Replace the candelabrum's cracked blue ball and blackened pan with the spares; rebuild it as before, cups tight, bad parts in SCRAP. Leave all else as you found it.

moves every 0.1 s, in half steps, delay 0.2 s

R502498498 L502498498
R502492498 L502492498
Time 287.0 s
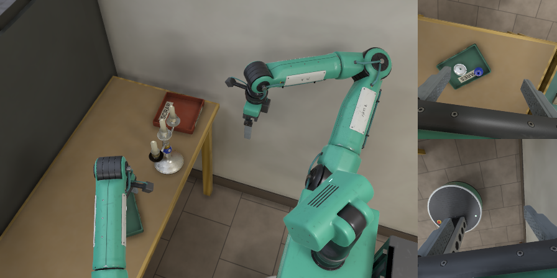C554 R535768457500600500535500594110e625725477 L434782387500600499465499406110e446748298

R502480498e496480501 L502480498e501484504
R501464496e496462501 L502464498e500466502
R503450495e496452501 L501450496e500454502
R503444495e498448498 L501444496e501452504
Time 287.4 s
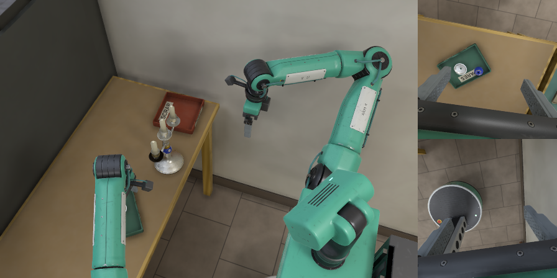C554 R535764457500600500535500594110e625721477 L433778388500600499465499406110e446744298

R502444498e498448498 L502444498e501452504
R502452498e496452501 L502452498e501454504
R502456498e496454501 L502456498e500458502
R502462498e496458503 L502462498e500462502
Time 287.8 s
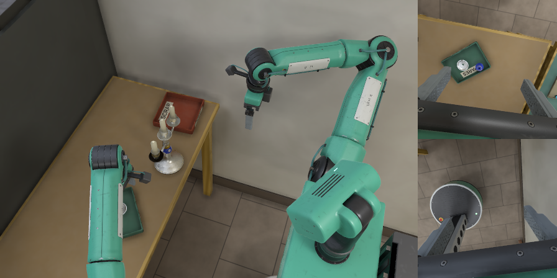C554 R535753457500600500535500594110e625711477 L434767388500600499465499406110e446734298

R501474496e497470505 L501476496e498474502
R501490496 L501492496
hold
hold
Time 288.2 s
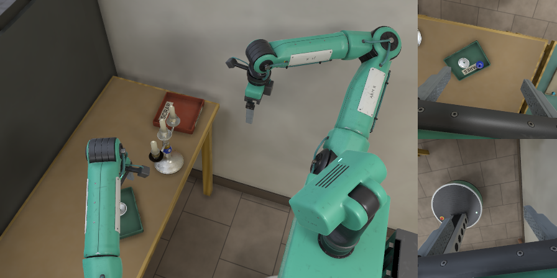C554 R535748457499600500535500594110e625705478 L434762387500600499465499406110e446728298

hold
hold
B501500498
B503500492
B507500482
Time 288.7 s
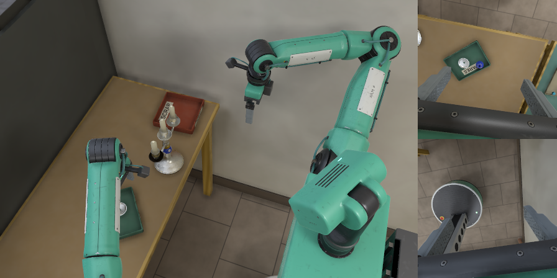C554 R535748457500600500535500594110e625705477 L434762388500600499465499406110e446728298

B511500472
B515500463
B518500454
B521500447
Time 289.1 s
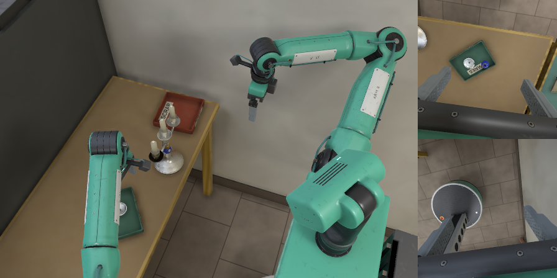C554 R540748461500600500541500591110e632705475 L434762398500600499459500409110e440728310

B524500439
B526500433
B528499427
B530499423
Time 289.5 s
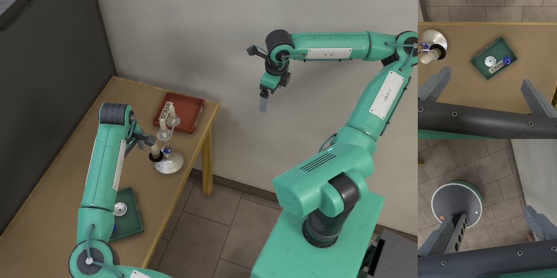C554 R553748469500600500555500583110e648705468 L439762424500600499445499416110e430728339

B532499419
B533499417
B533499417
B533499416
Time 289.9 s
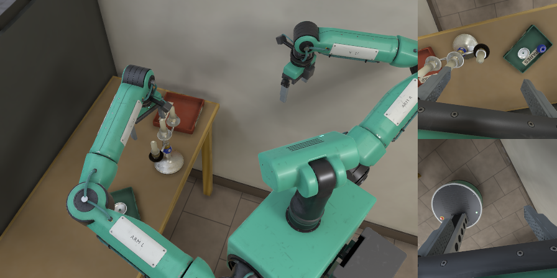C554 R574748478500600500573500569110e666705454 L453762459500600499428499431110e424728379

B532499418
B532499419
B530499424
B528499428
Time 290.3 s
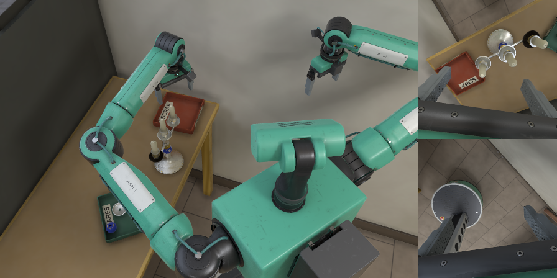C554 R598748481500600500587500549110e682705436 L475762492500600499413499451110e428728421

B526499434
B523500440
B520500448
B517500456
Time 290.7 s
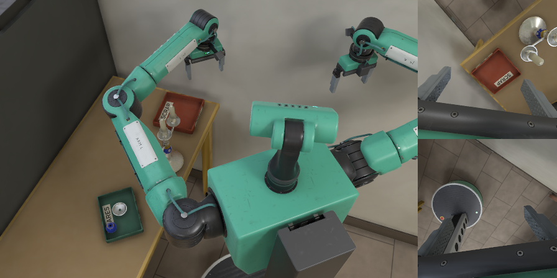C554 R618748479500600500595500530110e691705418 L501762515499600499405499469110e439728454

B514500465
B510500474
B506500483
hold
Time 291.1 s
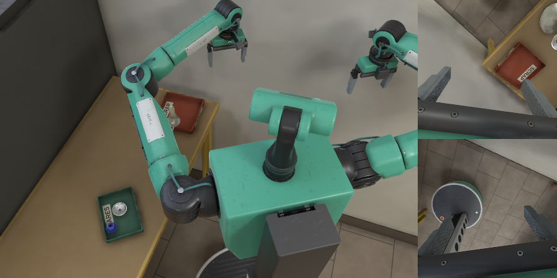C554 R629748476500600501598500518110e694705408 L517762526499600500402499481110e448728470

hold
hold
hold
hold
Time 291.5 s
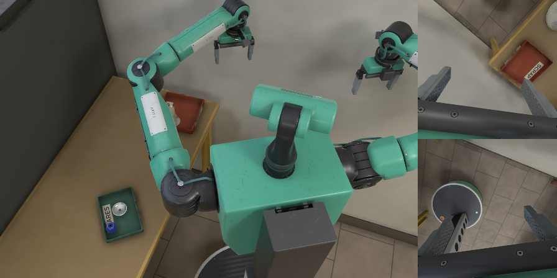C554 R631748475500600501599500516110e694705407 L520762527499600500401499483110e449728472

hold
hold
hold
L488500488502504500460e487490494
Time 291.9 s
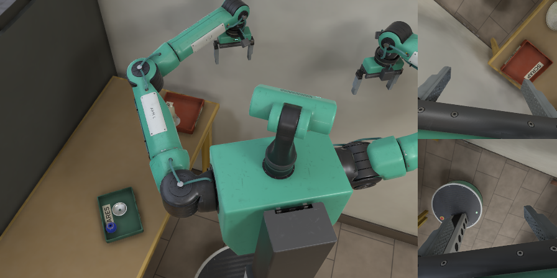C554 R631748475500600500599500516110e694705407 L520763528499600500401499483110e449728472

L476504475502508498460e465484485
L457510456500514498460e444490477
L438516439500520500467e426506469
L421520423500522500500
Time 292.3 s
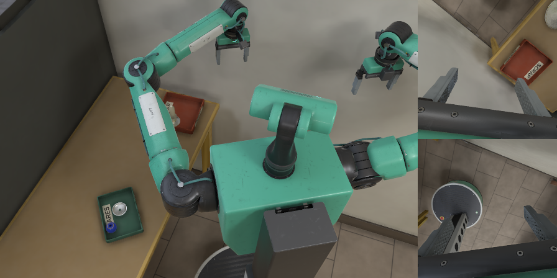C554 R632748475500600500599500516110e694705407 L517763525500600500401500487070e442726469

L414522415500522500500
L409524409500522500500
L409524409500522500500
L409524409498522500500
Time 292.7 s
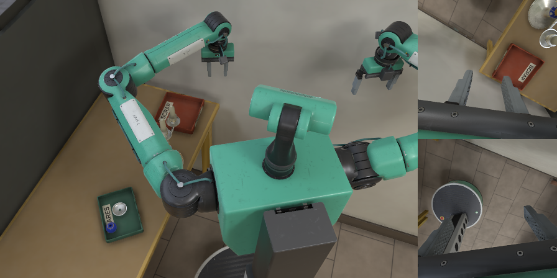C554 R631748475500600500599500516110e694705407 L501768509500600501400500503045e421730458

L411524411498522500500
L409524411498522500500
L409524409498522500500e420520401
L409526409500522500500e426518392
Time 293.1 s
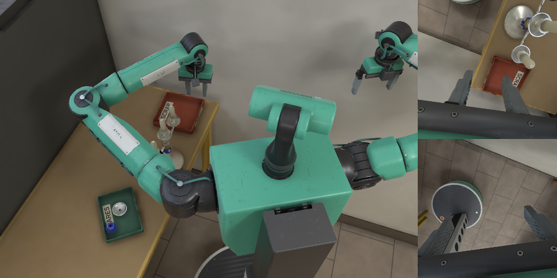C554 R631748475500600500599500516110e694705407 L483773491500600501402500519045e402736441

L411526411500522502500e431518385
L413526413498522502500e438520380
L418522418498522500500
L430520430498520500500
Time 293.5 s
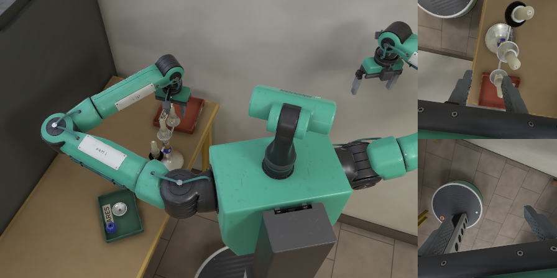C554 R631748475500600501599500516110e694705407 L464779472500600501406500535045e387739417

L445516444500520502500
L462512464500514502500
L478508477500508500500
L490504489498504500500
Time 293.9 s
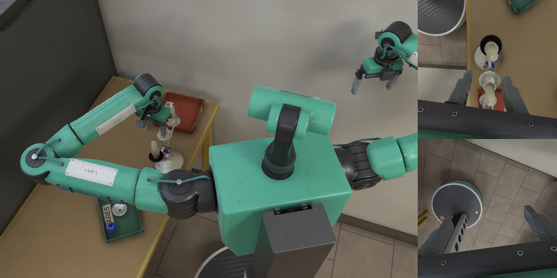C554 R631748475500600501599500516110e694705407 L450783459500600501412500548045e381742397

hold
hold
hold
hold
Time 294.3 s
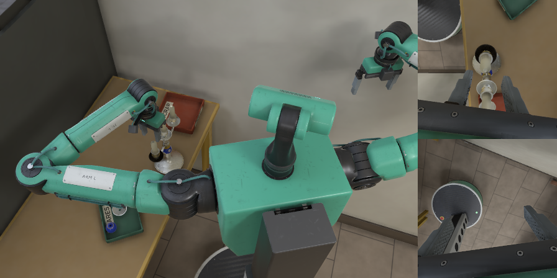C554 R631748475500600500599500516110e694705407 L448784457500600500414500550045e380742395

hold
L501498496
hold
L499498496
hold
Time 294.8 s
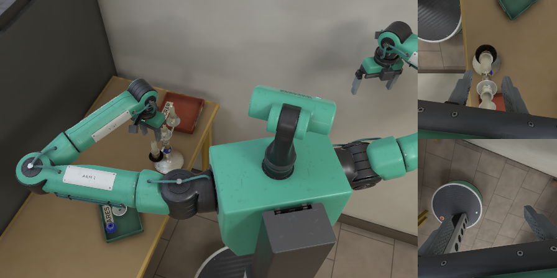C554 R631748475500600501599500516110e694705407 L449784457500600500414500550045e380742395

L500498498
hold
L500502498
L500510498
L501524496
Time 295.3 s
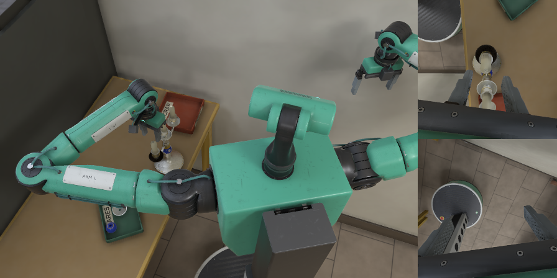C554 R631748475500600501599500516110e694705407 L448784457500600500414500550045e380742395

L501542496
L501556496
L501568496
L501570496
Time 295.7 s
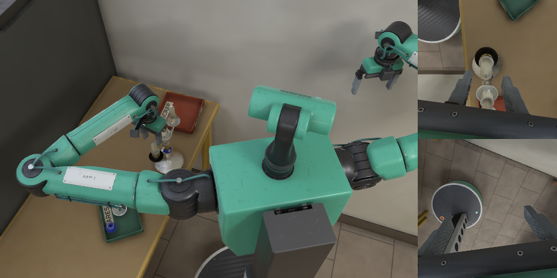C554 R631748475500600501599500516110e694705407 L449792456500600500414500550045e380745394

L501564496
L502548498
L502530498
L502516498e498496500
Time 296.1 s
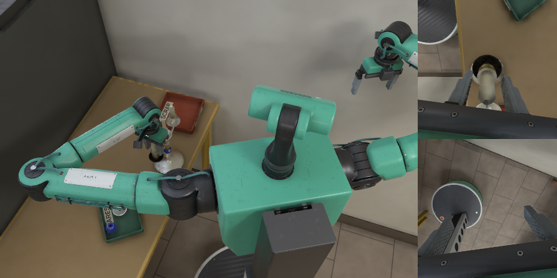C554 R631748475500600501599500516110e694705407 L449806456500600500414500550045e380749394

hold
hold
L500498498
hold
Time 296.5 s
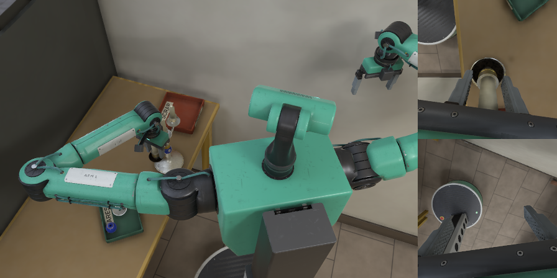C554 R631748475500600501599500516110e694705407 L449808456500600500414500550045e380748394

hold
L500500498
L500500498500500500460
L500500498500500500460
L500500498502500500463
hold
L500500498500500500500
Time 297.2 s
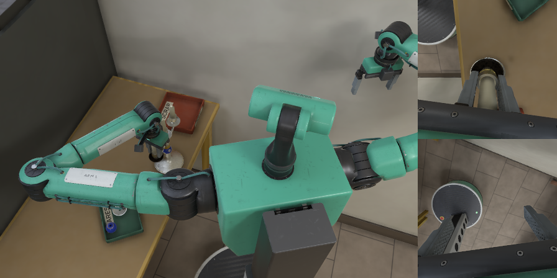C554 R631748475500600501599500516110e694705407 L449808456500600500414500550028e380748394

hold
L500502498
L500506498
L500508498500498500500
L500508500500492500500
L500508500500490500500
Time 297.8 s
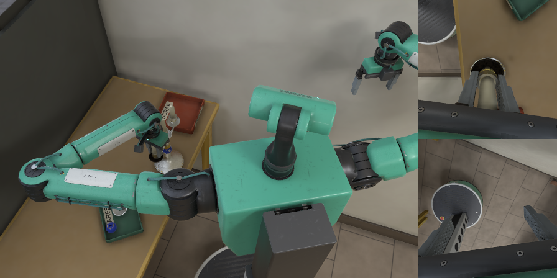C554 R631748475500600501599500516110e694705407 L449808456500600500414500550028e380748394

hold
hold
L500508498500470500500
L500506498500440500500
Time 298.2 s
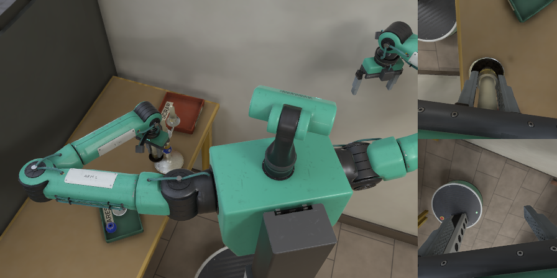C554 R631748475500600501599500516110e694705407 L449808456500600500411500546028e380748394

L500504498500414498500
L500504498500398498500
L500502498500390498500
L502500498500390498500
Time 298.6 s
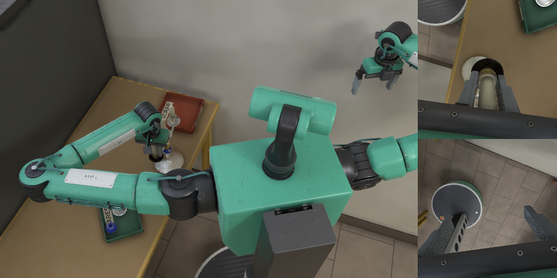C554 R631748475500600501599500516110e694705407 L449808456500600500400500502028e380749394

L502500498500392498500e501494504
L502498498500390498500
L502498498500390498500
L502498498502390498500
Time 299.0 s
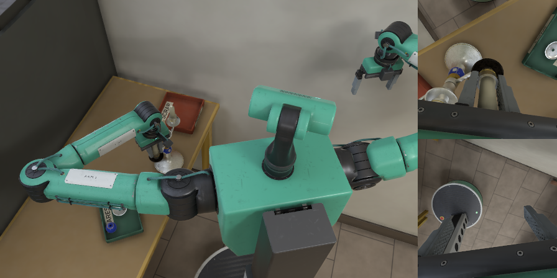C554 R631748475500600501599500516110e694705407 L449808456499600500428500430028e380749394

L502498500502392498500
L502498500502392498500
L502498500502392498500
L502498500502390498500e502498502
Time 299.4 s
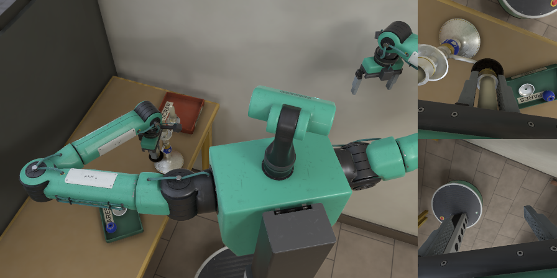C554 R631748475500600501599500516110e694705407 L449808456500600500500500400028e380750394

L502498500502390498500
L500498500502392500500
L500498500502392500500
L500498500500390500500
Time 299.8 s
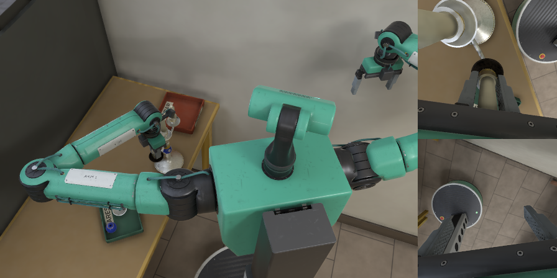C554 R631748475500600501599500516110e694705407 L449808456500600500571500430028e380750394

L500500500500390500500e501498504
L500500500502392500500
L498498500502392500500
L498498500500392500500
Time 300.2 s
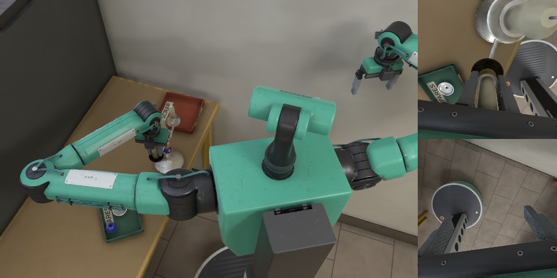C554 R631748475500600501599500516110e694705407 L449808456500600500600500501028e380750394

L498498500500390500500
L498500500502390498500e502498500
L498500498502392498500
L498498498500392498500
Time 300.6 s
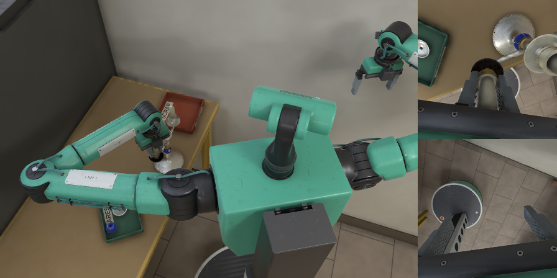C554 R631748475500600501599500516110e694705407 L449808456500600500570500572028e380750394

L498498498500390498500
L498500498502394500500
L498500498500406500500e500498502
L498498498500424500500
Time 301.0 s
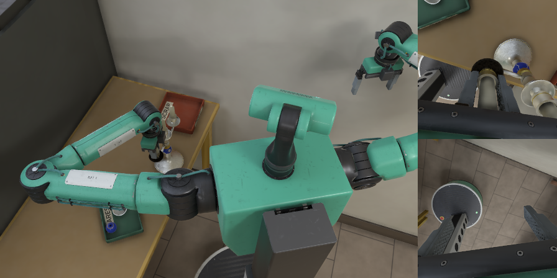C554 R631748475500600501599500516110e694705407 L449808456500600500498500600028e380751393

L500500498500456500500
L498500498500484500500
hold
hold
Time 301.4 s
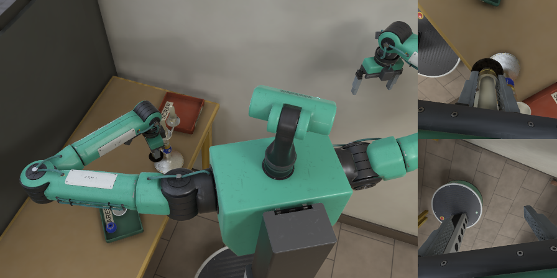C554 R631748475500600501599500516110e694705407 L449808456500600500455500589028e380751393

L500500498502530500510
L502500498502562500508
L502498498500590500500
L502498498500604502500
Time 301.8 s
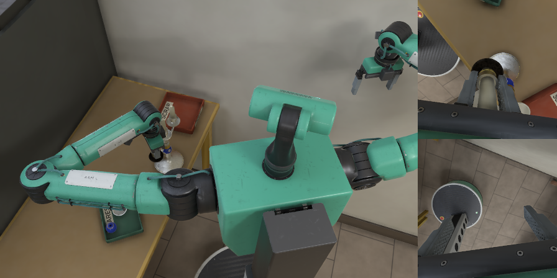C554 R631748475500600501599500516110e694705407 L449808456500600501467500595037e380751393

L500498498500612502500e501492506
L500498498500612502500
L500498498500612500500
L502500498500612500500
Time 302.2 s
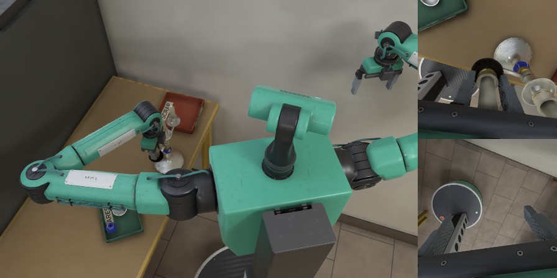C554 R631748475500600501599500516110e694705407 L449808456500600500541500591036e380750394

L500500498502612500500
L500498498502612500500
L499498496500612502500e500496502
L500498498500614502500
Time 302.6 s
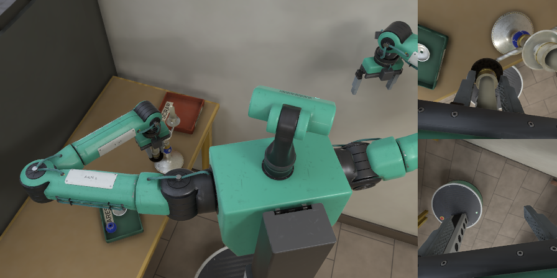C554 R631748475500600501599500516110e694705407 L449808456500600500594499533036e380750393

L500500498500614500500
L500500498500612500500
L500498498500612500500
L500498498500612500500e501496504
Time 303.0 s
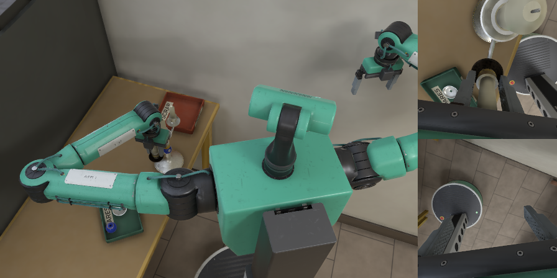C554 R631748475500600500599500516110e694705407 L449808456500600500588500453036e380750394

L500498498502614500500
L500498498502612502500
L502498498500612502500
L502498498500612500500e501496504
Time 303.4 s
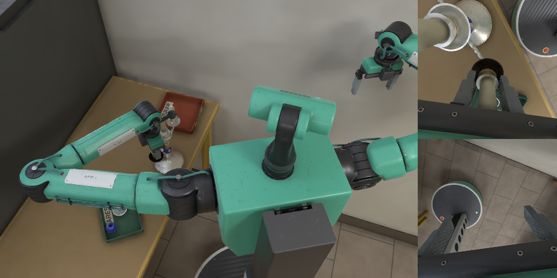C554 R631748475500600501599500516110e694705407 L449808456500600500526500404036e380750393

L500500498500614500500
L498500498500614500500
L500500498500612502500
L500498498500612502500
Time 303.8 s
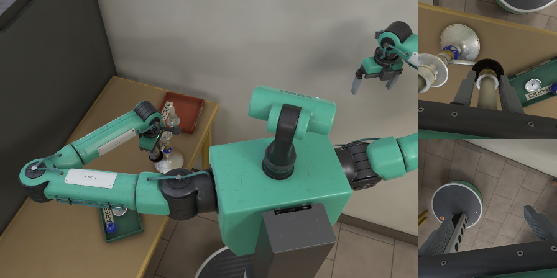C554 R631748475500600501599500516110e694705407 L449808456500600500448500415036e380749394

L502498498500612500500e501496504
L500498498500612500500
L500498498500614500500
L500498498500610500500
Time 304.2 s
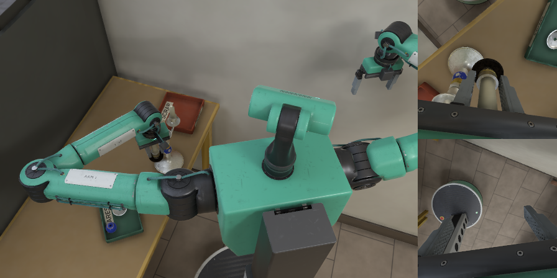C554 R631748475500600501599500516110e694705407 L449808456500600500402500480036e380749394

L500498498502596500500e500492500
L500500498502572502464
L500498498500516502500
L502498498500458500500
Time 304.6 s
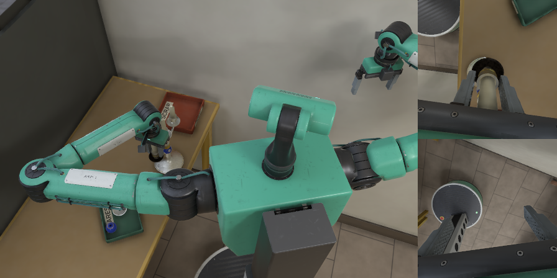C554 R631748475500600501599500516110e694705407 L449808456501600500414500551036e380748394

L502498498500416500500
L502498498500396498500
L502498498500390498500
L502498498500388498500
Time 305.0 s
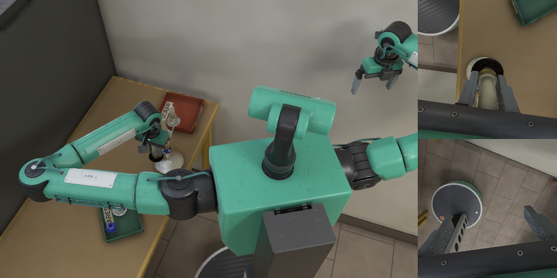C554 R631748475500600501599500516110e694705407 L449808456500600500402500519028e380749394

L502498498500386498500e498498498
L502498498500386498500
L502498498500388498500
L502498498502388498500
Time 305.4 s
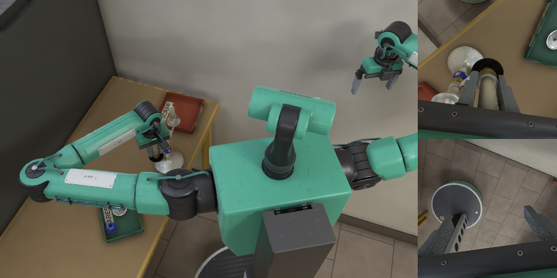C554 R631748475500600501599500516110e694705407 L449808456499600500419500441028e380749394

L502498498502388498500
L502498498502388498500e500494500
L502498498502388498500
L502498498502388498500
